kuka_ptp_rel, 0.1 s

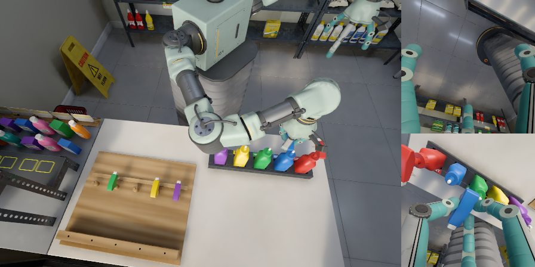R joints 90 34 -71 95 -139 133 -26, 528 -172 275, 5 4 -100, -80 -60 -6, 21, tips 0 -23 147, 13 9 145, -13 9 144. L joints 127 39 -99 98 -104 125 -74, 451 201 416, 0 0 -100, 0 -100 0, 142, tips 0 82 147, 71 -41 147, -71 -41 147. Torso joints 457. Base. Camera 526 -591 879, -34 34 -88, 72 69 -1

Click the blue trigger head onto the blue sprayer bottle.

R: PTP_REL {A1 -1.20, A2 -0.42, A3 -0.09, A4 -0.23, A5 -0.41, A6 -1.16, A7 0.65}
R: GRIP(5.2)
L: PTP_REL {A1 0.02, A2 -0.01, A3 0.03, A4 0.04, A5 0.01, A6 0.01, A7 0.06}
